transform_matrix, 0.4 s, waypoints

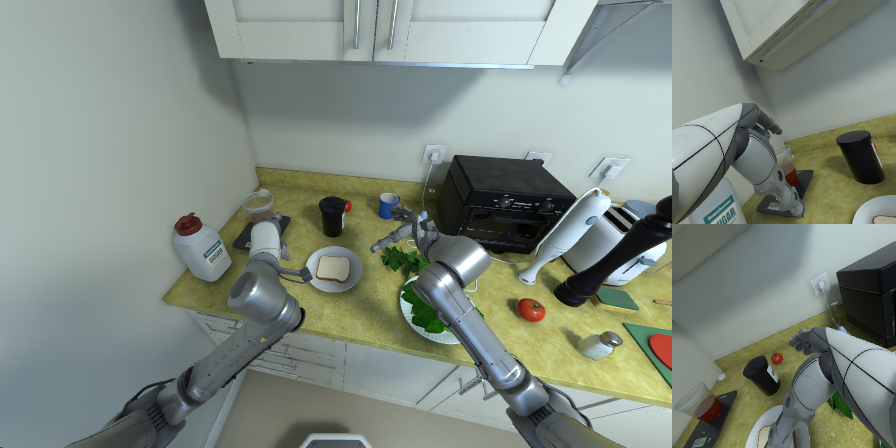R 599 -125 235, 42 78 -47, 88 -47 0, 104, tips 6 -30 124, 25 131 122, 7 132 122, -11 132 119. L 577 144 227, 71 -6 -71, -69 -28 -67, 73, tips 9 10 133, 17 -111 135, 6 -47 80, -11 -43 72. Base. Head 0 41. Camera 140 0 654, 75 0 -66, 0 -100 0
right matrix: 0.223 0.882 0.415 0.599 0.415 -0.471 0.778 -0.125 0.882 -0.001 -0.471 0.235; gripper: 0.104; thumb: 0.006 -0.030 0.124; index: 0.025 0.131 0.122; middle: 0.007 0.132 0.122; ring: -0.011 0.132 0.119
left matrix: 0.160 -0.690 0.706 0.577 -0.957 -0.283 -0.061 0.144 0.242 -0.666 -0.706 0.227; gripper: 0.073; thumb: 0.009 0.010 0.133; index: 0.017 -0.111 0.135; middle: 0.006 -0.047 0.080; ring: -0.011 -0.043 0.072
base: 0.000 0.000 0.000
head: 0.001 0.721

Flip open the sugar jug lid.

right matrix: 0.223 0.882 0.416 0.599 0.415 -0.472 0.778 -0.123 0.882 -0.001 -0.471 0.236; thumb: 0.006 -0.030 0.123; middle: 0.007 0.131 0.123; ring: -0.011 0.132 0.118
left matrix: 0.160 -0.690 0.706 0.576 -0.957 -0.283 -0.061 0.146 0.242 -0.666 -0.706 0.227; index: 0.017 -0.112 0.135; middle: 0.006 -0.047 0.081; ring: -0.011 -0.044 0.072
base: 0.027 0.088 0.091
